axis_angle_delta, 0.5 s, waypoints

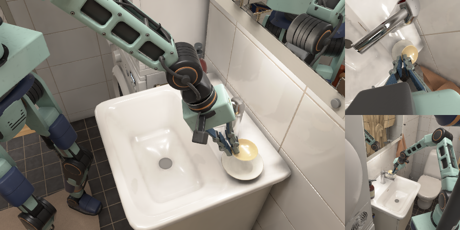R 688 82 936, 40 19 -90, 81 39 44, 6. Camera 728 -377 1520, -27 63 -73, 92 39 0

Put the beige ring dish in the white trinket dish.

position: 0.9 0.3 -2.5; rotation: -0.55 -0.55 -0.63 0.9; gripper: 0.0
